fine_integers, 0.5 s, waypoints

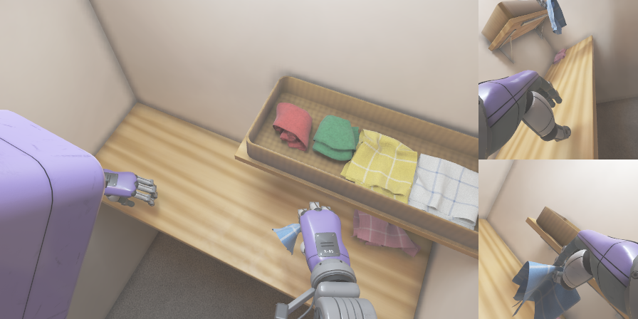R 420 -200 1094, 39 20 -90, 80 42 44, 0, tips 15 43 122, 21 57 125, 4 57 124, -13 53 122. L 375 220 887, 12 -25 -96, -43 86 -28, 46, tips 15 -16 124, 21 -77 125, 4 -78 125, -13 -78 122. Base. Camera 183 -213 1748, 42 26 -87, 44 -90 -5
42026,-20010,109440,14765,24439,5590,0,1477,4339,12161,2128,5655,12460,356,5655,12418,-1270,5303,12179,37458,22002,88747,-6972,29702,-4182,4637,1482,-1618,12420,2130,-7718,12547,384,-7793,12547,-1291,-7812,12172,0,0,0

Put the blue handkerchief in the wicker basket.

44386,-25983,122289,17927,21699,4906,0,1677,5127,11818,2060,4873,12159,391,5482,12309,-1270,5381,12177,37468,21999,88735,-6970,29702,-4172,4685,1500,-1648,12421,2125,-7694,12546,389,-7768,12542,-1287,-7792,12175,-26,-1,-1
